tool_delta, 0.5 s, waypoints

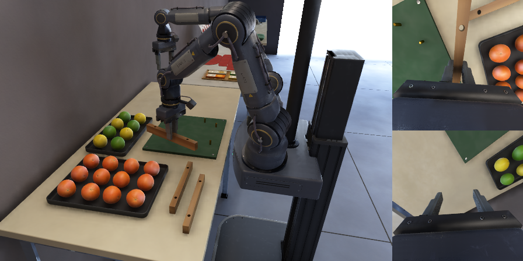R -148 398 1389, 0 100 0, -68 0 -73, 68. L -86 531 941, 0 100 -1, -60 -1 -80, 17. Base. Camera 628, 0 48 88, 100 -1 0

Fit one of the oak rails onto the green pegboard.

R499499500 L453391526500500510483 B500500500
